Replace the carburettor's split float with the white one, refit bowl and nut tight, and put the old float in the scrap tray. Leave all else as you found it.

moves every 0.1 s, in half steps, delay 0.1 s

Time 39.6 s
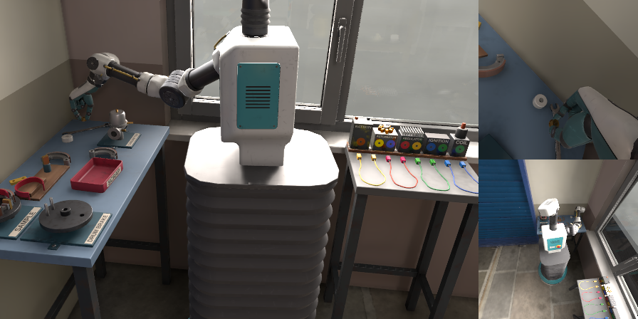C529 R364667623500600499401500490002t515534624i516558625m507545562r490543556l478542550e457624589

R502562498
R502540498
R502522498
R504508498
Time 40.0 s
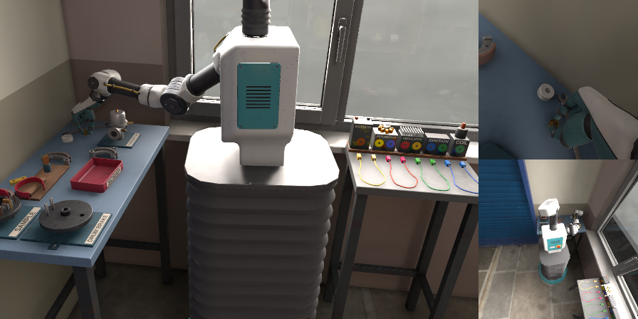C529 R364680623501600500400501501002t515534624i516558625m507545562r490543556l478542550e457628585

R504502498t502510497i502490497
R504502498500498500500t501504499i501497499
R504502498500496500500t500499500i500501500
Rt500497500i499503500
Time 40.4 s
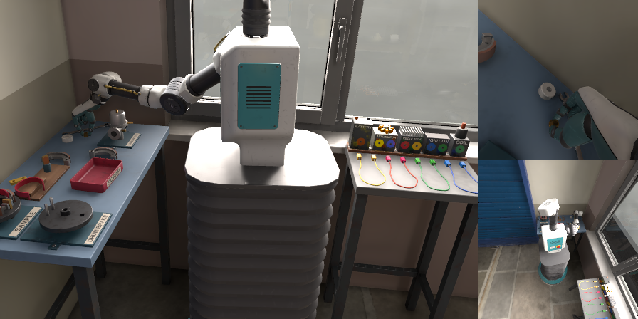C529 R364681623500600500400500501003t515534624i516558625m507545562r490543556l478542550e457628585

Rt500495500i499505500
Rt500492500i499509500m500499505r500500503l500498504
Rt500491500i499510500m500499504r500499504l500499503
Rt500492500i499509500m500499508r500498507l501498505
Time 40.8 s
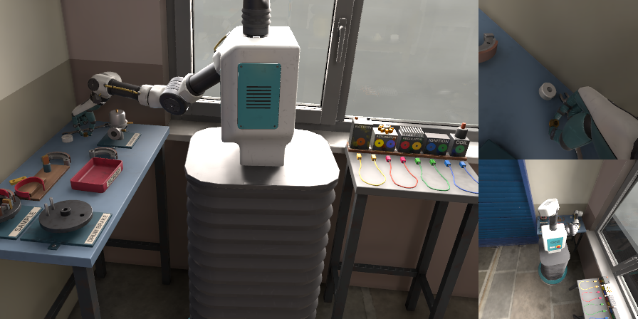C529 R363681623500600500400500499007t515531624i516561625m507545563r490543556l478541551e457627585

R504490498t500493500i499507500m499500505r500499504l501499502
R504470498t500497501m499500507r500499506l501499505
R504438498500496500500t500496501i500505501m500499504r500499503
R504406498500490500500t500492501i500509501m500500502r500499503
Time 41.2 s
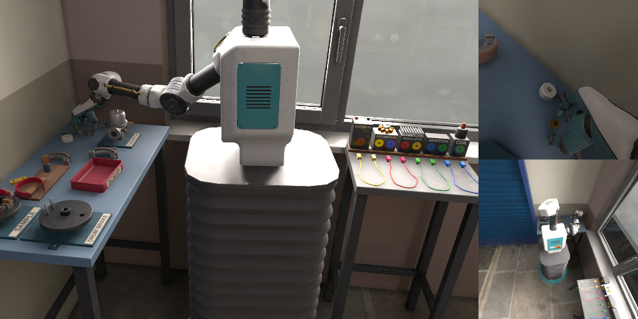C529 R363680623500600500400500499019t515523624i515571625m506544571r490541563l479539556e457628585

R508390496500486500500t500484500i500514500m500500501r500500501
R516384496500482500500t500484500i500514500l500500501
R534392491500482500500
R554400488500482500500
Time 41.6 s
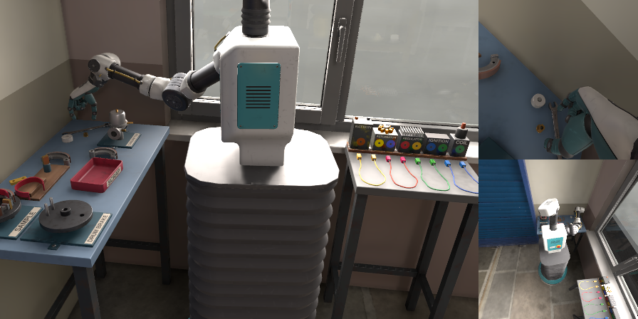C529 R365662623500600500400500492040t515509625i515585626m506543574r490540566l479539559e459625590

R575426482500484500500
R595452479500484500500
R607478475498484498500
R607492475498484498500
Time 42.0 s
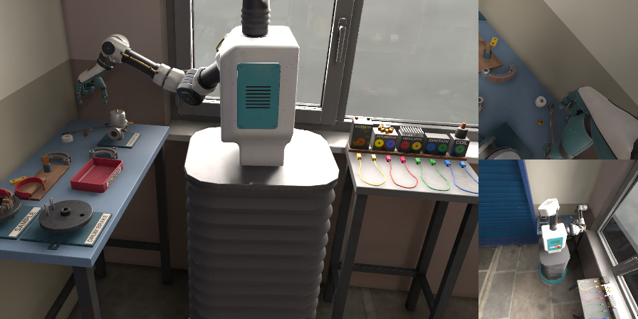C529 R379647620499600501402500480046t515504625i515589626m506543574r490540566l478539560e479624606

R595496475498484498500
R573498478498488500500
R545496483498492500500
R520498489
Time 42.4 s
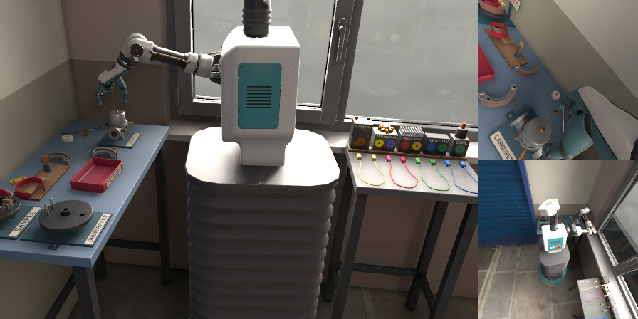C529 R395646617500600501404500471046t515504625i515589626m506543574r490540566l478539560e496612619

hold
hold
hold
hold
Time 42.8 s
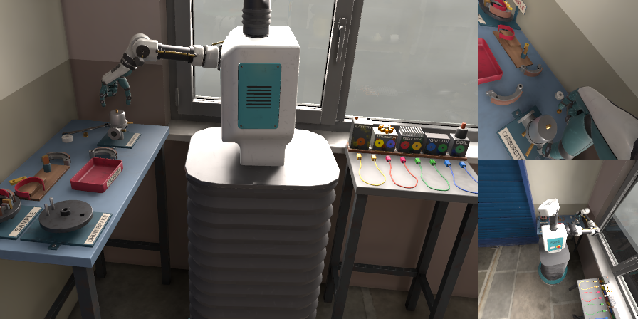C529 R397647615500600500405500470046t515504625i515589626m506543574r490540566l478539560e500605622

R502496498
Ri501501500m500500501
Rt500496500i502506500m499501511
Rt500490500i505511500m499515535
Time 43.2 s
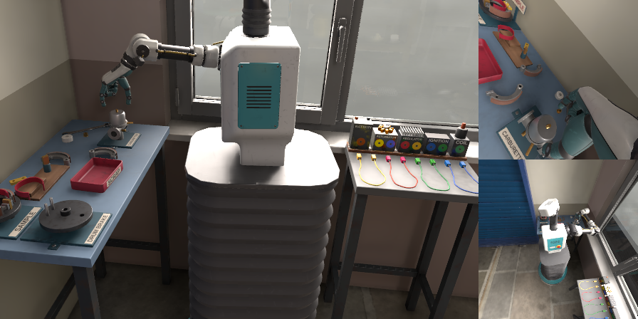C529 R397647615500600500405500470047t515504625i515589626m506543575r490540566l478539560e500605622

Rt500486499i506511500m499537547
Rt500488498i507511498m501557536
Rm501547516
Ri502503499m501528502
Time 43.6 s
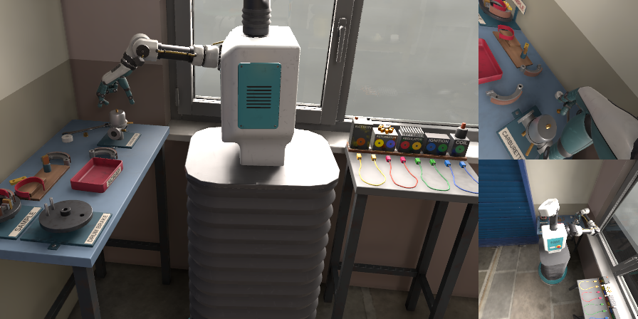C529 R397647615500600500405500470095t515489623i523603625m506596626r490540566l478539560e500605622

hold
hold
hold
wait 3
R502508498t500510502i500494501m500495500
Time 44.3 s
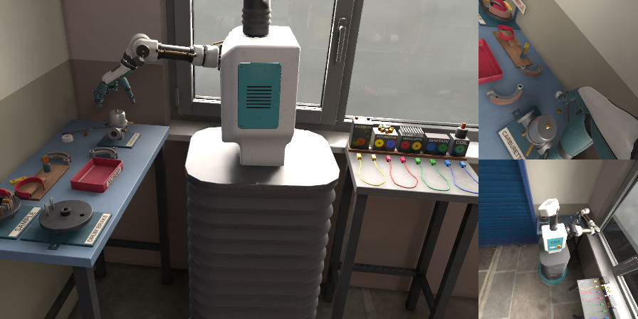C529 R397647615500600500405500470096t515488623i524605625m506606625r490540566l478539560e500605622

R502520498t500516502i500487501m500489500
R502528498m500488500
R500528498t500504500m500489500
R500530498t500502500i500500499m500495500
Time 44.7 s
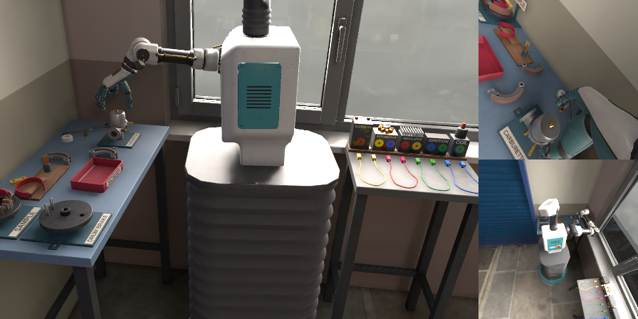C529 R397651615500600500405500470075t515503625i524592626m506594625r490540566l478539560e500608621

R500530498t500499500i500501500m501500500
R500526498t500504500i500499500m500499500r500500499l501500499
R500520498500500500500t500502500i500497500m500498500r501500500l501500500
R502510498t500502500i500499500r500500499
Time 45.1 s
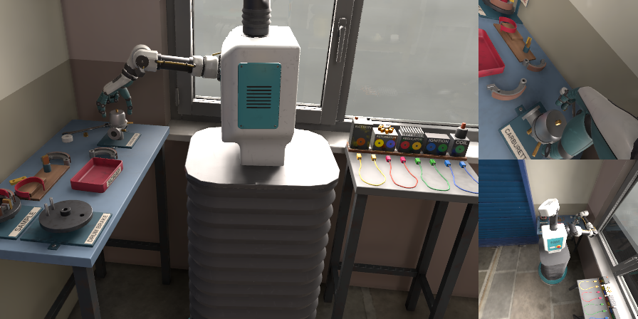C529 R397657615500600500405500470071t515505625i524591626m506590625r490540566l479539559e499614618

Ri500498500r500500501
Rt500504500m500498500r499500500
Rt500502500i500497500m500495500
Rt500502500i500496500
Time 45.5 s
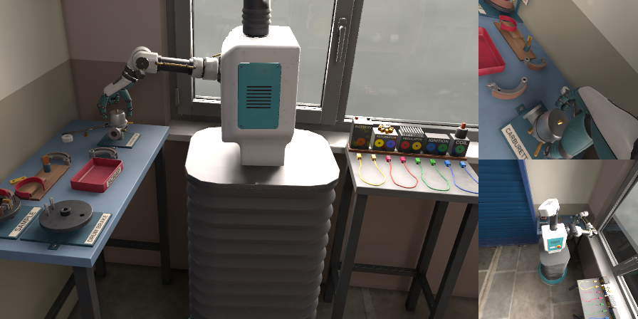C529 R397658615500600500405500470067t515506625i524589626m506588626r490540566l479539560e500614618

R500498498t500502500m500495500
Ri500496500m500495500
Rt500502500i500496500m500495500
Rt500503500i500496500m500495500
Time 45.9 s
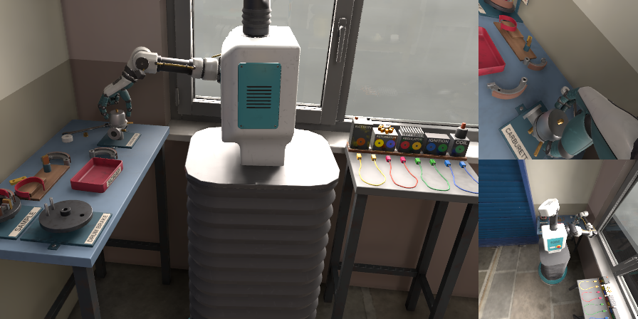C529 R397658616500600500405500470059t515509625i523584626m506581626r490540566l479539560e499615618

Ri500496500m500495500
Rt500503500i500496500m500495500
Rt500503500i500495500m500500499
Rt500499500i500495500
Ri500495500
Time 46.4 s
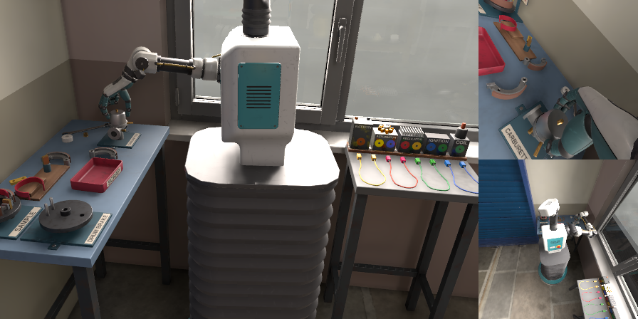C529 R397658615500600500405500470053t515511625i524578626m506579625r490540566l479539560e499615618

Rt500505500i500498500m500496500
Rt501511499i500495499m500494499r500500497l500500498
R502496498t501516498i499493498m500492498
Rt501514498l501500497
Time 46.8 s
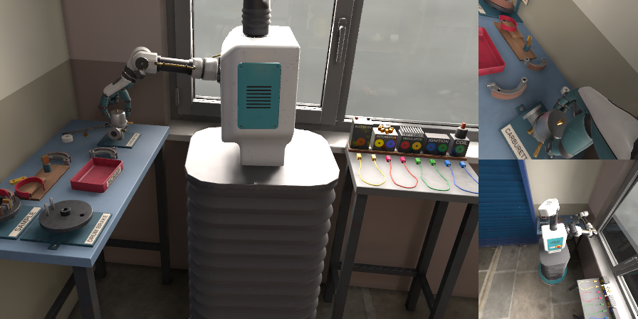C529 R397658615500600500405500470050t515512625i524577626m506577625r490540564l479539559e499615618

R502496498500498500500t501515498i499491499m500491499r500500497
Rl501501497
Rr500500497
R502496498500502500500
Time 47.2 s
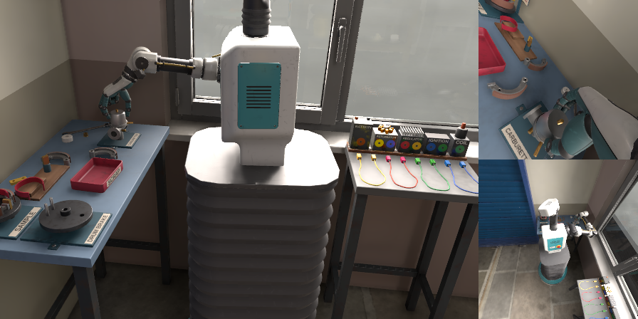C529 R397658615500600500405500469050t515512624i524577625m506577625r490540561l479540555e499615618

R502496498500500500500r500501497l500500498
hold
R502498498
R502498498500502500500r500501498l500501498
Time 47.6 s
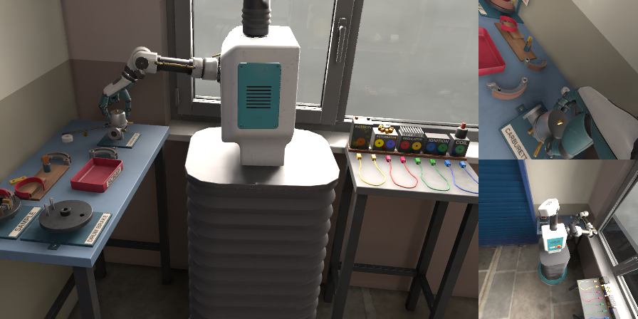C529 R397658615500600500405500469050t515512624i524577626m506577625r490541558l479540553e499614618

hold
hold
Rt500515499m500492498r500501499l500501499
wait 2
R502490498
R502480498
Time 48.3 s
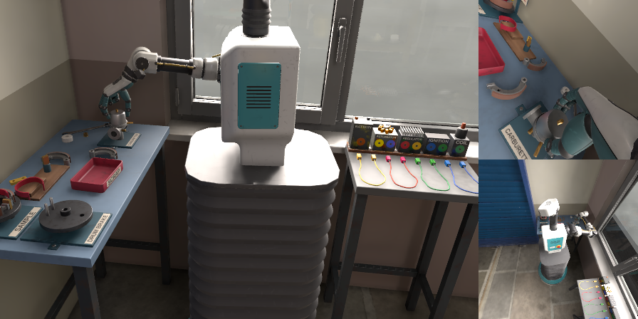C529 R397658615500600500405500470050t515512625i524577626m506577625r490542556l478542551e500614618

R502466498
R502454498
R502444498
R502438496
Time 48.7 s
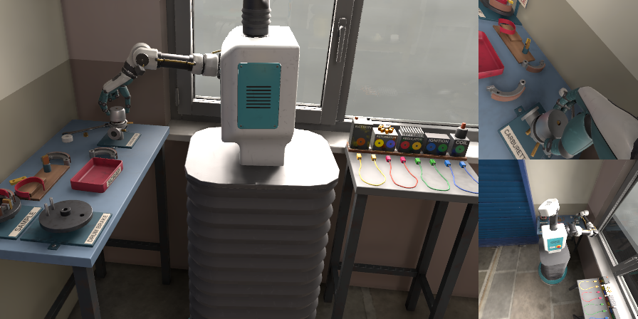C529 R397652616500600500405500470049t514512625i524577626m506576625r490542556l478542551e500608621

R500442496
R500454498
R500472498
hold
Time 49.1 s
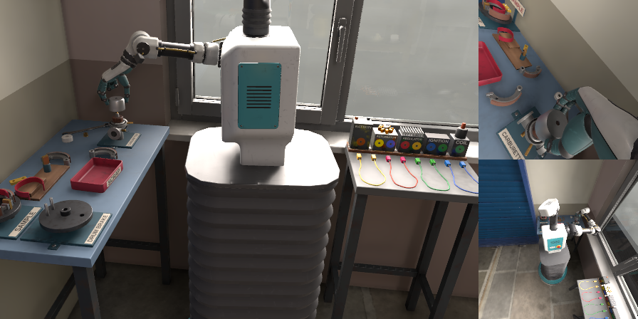C529 R397643615500600500405500470049t514512625i524577626m506576625r490542556l478542551e500602623

hold
hold
R482496485500498500500
R461496469502496500500
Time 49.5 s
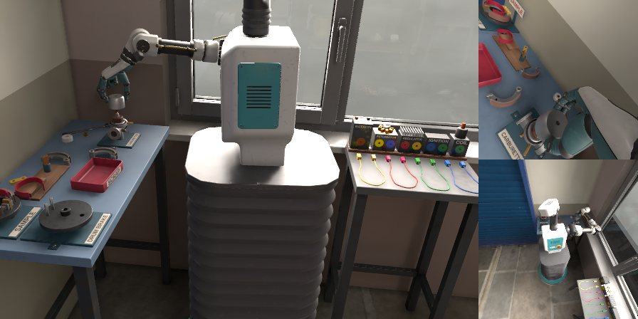C529 R397642616500600500405500470049t514512625i524577626m506576625r490542556l478542551e500601623

R436498448500492500500
R424498438502492500500
R416508429500490500500
R416524429500490500500
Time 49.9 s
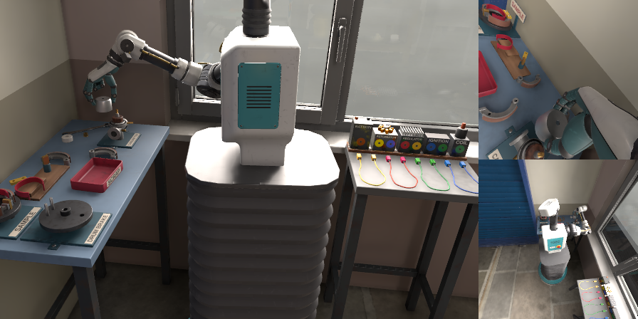C529 R383643605500600500406500465049t514512625i524577626m506576625r490542556l478542551e478626604

R422548432500488500500
R428572438502488500500
R446592452502488500500
R467606471502490500500
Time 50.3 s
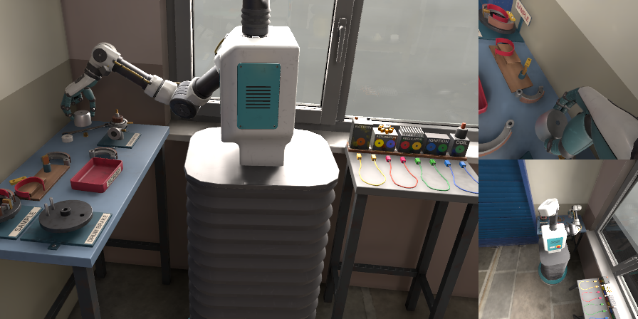C529 R369655593501600500409500458049t514512625i524577626m506576625r490542556l478542551e462633585

R488606486500492502500
R498592496500494502500
R502566498
R502540500t502515498m500492498r500501500
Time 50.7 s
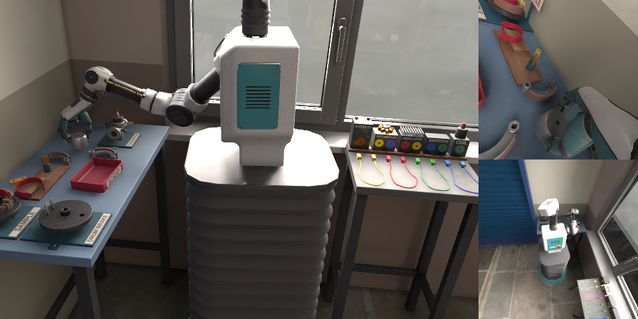C529 R367672592500600499411500454049t514512625i524577626m506576625r490542556l478542551e462636580

R502520498
hold
R504502498t500508499i500496499m500496499
R504502498500498500500t499500500i500501500m500501500r500499500
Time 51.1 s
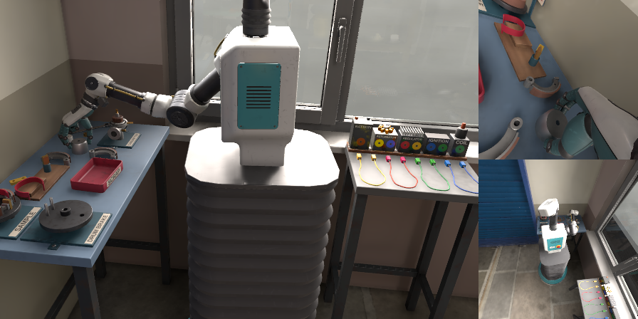C529 R367676592500600500411500454049t515511624i524576625m506576625r490543556l478542551e462636579

Rt499498500i500503500m500503500
Rt500497500i500505500m500505500
R502496498t500491500i500512500m500513500r500499502l500499501
Rt501493500m500511500l501497503
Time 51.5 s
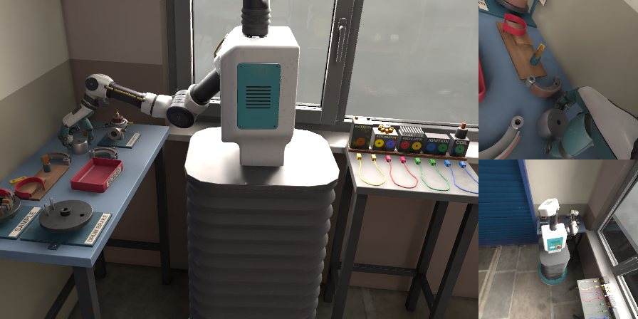C529 R367677592500600500412500453056t514509624i524580625m506580625r490542556l478542551e462636579

Rt500497500r500499506l500499504
Ri500501500r500499504l500499503
Rt500501500l500501504
Rr500500502l501499504
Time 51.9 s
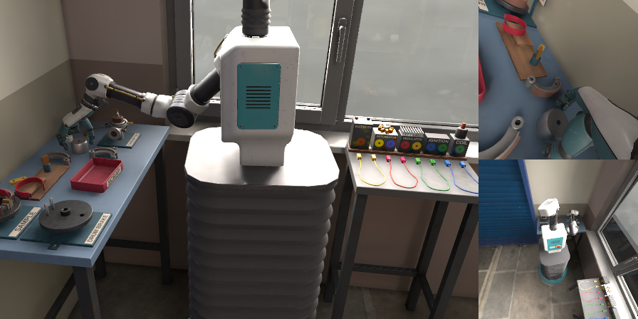C529 R367677592500600500412500453071t515504624i524589625m506589625r490540561l478540555e462636579

R504496500l501499504
Rr500500502
Rr500500502
hold
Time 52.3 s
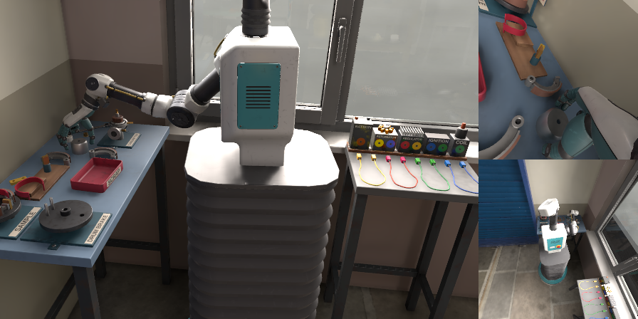C529 R368677592500600500412500453070t515504624i524589626m506589625r491540565l479539559e463637580

Rr500500502
R502492498
R502470498
R502444500t500506500i500495500m500494500
R506412504500498500500t500512500i500489500m500488500
R516394510500494500500t500501500i499500500m500499500
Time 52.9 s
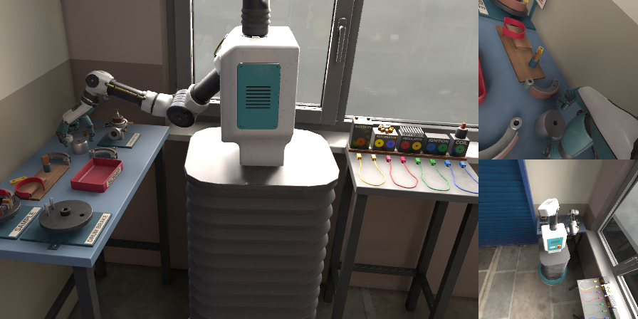C529 R368672592500600500412500453068t515505624i524588626m506588625r491540566l479539559e462636581

R537388525500492500500t501506500i500497500m500498500r500500499l500500499
R559398542500492500500t500503500i500496500m500496500r499500500l500501500
R578422558500492500500t500504500i500496500m500495500l500500501
R586446565500492500500t500499500i500500499m500499500r500500501l500500501
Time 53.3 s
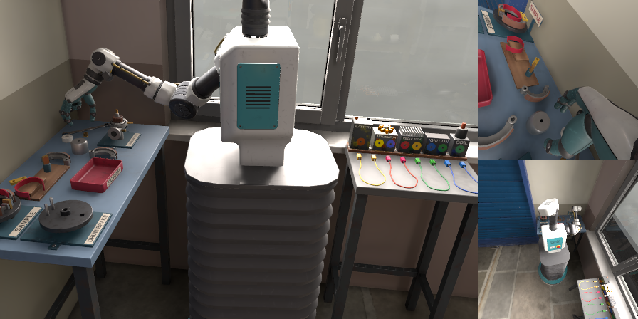C529 R373654597500600500414500449053t515513625i524581626m506582625r490540565l479539559e465631590

R592470571500492498500t500506500i500497500m500498500r500500499l500500499
R592486569500494498500t500502500i500498500r501500500l501500500
R580494558500494498500t500505500i500497500m500497500r500500499l500500499
R559494540t500499500i500499500m500499500r500500501l500500501
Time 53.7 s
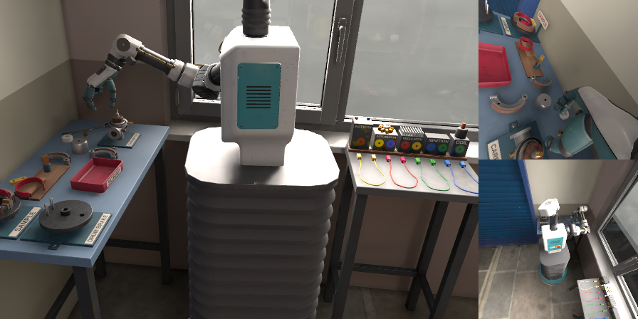C529 R392647611500600501417500445046t515517625i524578625m506578625r490540566l479539559e488617614

R533496521498496500500
R514496508m500501500
hold
hold
